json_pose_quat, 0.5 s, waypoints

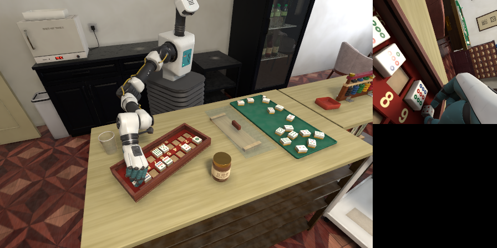R 483 -760 32, 1 -47 -88, 99 -9 6, 8, tips 15 32 124, 15 63 126, 7 46 63, -10 43 56, -22 42 51. Base. Camera 918 -954 611, -53 60 -60, 76 64 -3
{"arm": {"position": [0.483, -0.760, 0.032], "rotation": [0.183, 0.720, 0.650, -0.160], "gripper": 0.008, "thumb": [0.015, 0.032, 0.124], "index": [0.015, 0.063, 0.126], "middle": [0.007, 0.046, 0.063], "ring": [-0.010, 0.043, 0.056], "little": [-0.022, 0.042, 0.051]}, "base": [0.000, 0.000, 0.000]}

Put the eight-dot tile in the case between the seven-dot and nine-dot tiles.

{"arm": {"position": [0.483, -0.760, 0.088], "gripper": 0.031, "thumb": [0.015, 0.015, 0.124], "index": [0.015, 0.079, 0.125], "middle": [0.007, 0.043, 0.074], "ring": [-0.010, 0.042, 0.063], "little": [-0.021, 0.039, 0.056]}}
